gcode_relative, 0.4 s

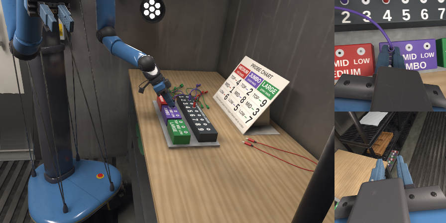R 524 -353 477, 89 -28 -37, -30 -95 0, 27. L 496 229 76, 50 31 -81, 52 -85 0, 10. Base. Camera 1058 -730 581, -46 77 -44, 83 55 10

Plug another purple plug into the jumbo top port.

T2 G91 G1 X0.0 Y0.0 Z0.0 A0.0 B0.0 C0.0 S26.5
